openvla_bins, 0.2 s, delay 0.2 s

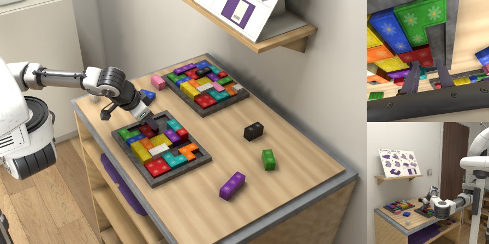R -99 -1 1366, 42 48 77, -54 -56 63, 34. Base. Camera 953, 0 -76 -65

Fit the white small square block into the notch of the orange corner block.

99 110 144 117 112 132 95 128 128 128
